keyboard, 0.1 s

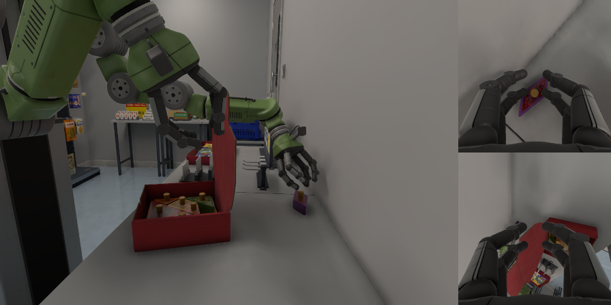R -40 54 384, 44 85 29, -85 50 -17, 24, tips 18 -20 146, 18 20 147, -18 20 147, -18 -20 146. L 218 240 675, 35 74 -57, -85 1 -52, 24, tips 18 20 147, 18 -20 147, -18 -20 147, -18 20 147. Base. Camera 1083, 0 23 97, 100 -1 0

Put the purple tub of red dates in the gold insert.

L> f7
